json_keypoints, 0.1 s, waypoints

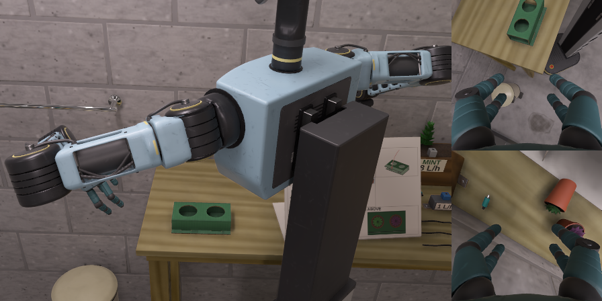R 146 -570 126, 0 0 -100, 15 99 0, 77, tips 19 -47 131, 19 46 131, -19 47 131, -19 -47 131. L 413 222 172, -11 -48 -87, -90 42 -11, 70, tips 19 43 131, 19 -43 131, -19 -43 131, -19 43 131. Base. Camera -484 728 927, 59 -62 -52, -71 -71 4
{"right": {"points": [146.4, -570.1, 245.9, 139.1, -618.6, 126.0, 153.6, -522.2, 125.8], "thumb": [18.9, -47.3, 131.4], "index": [18.6, 46.4, 131.1], "middle": [-18.6, 46.8, 131.4], "ring": [-18.6, -46.6, 131.4]}, "left": {"points": [426.9, 280.2, 276.6, 372.6, 241.1, 167.3, 453.5, 203.6, 177.4], "thumb": [18.6, 42.9, 131.1], "index": [18.6, -43.0, 131.1], "middle": [-18.6, -42.6, 131.0], "ring": [-18.6, 43.3, 130.9]}, "base": [0.0, 0.0, 0.000]}

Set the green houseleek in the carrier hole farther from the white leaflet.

{"right": {"points": [161.3, -534.6, 247.8, 162.0, -583.7, 128.0, 160.2, -485.9, 127.7], "thumb": [18.9, -47.5, 131.3], "index": [18.6, 46.8, 131.0], "middle": [-18.6, 46.6, 131.3], "ring": [-18.6, -46.9, 131.3]}, "left": {"points": [427.4, 280.8, 276.1, 373.0, 241.7, 166.8, 454.1, 204.0, 177.0], "thumb": [18.6, 43.4, 130.7], "index": [18.6, -43.1, 131.0], "middle": [-18.6, -43.0, 131.0], "ring": [-18.6, 43.5, 130.7]}, "base": [0.3, -0.5, 0.000]}
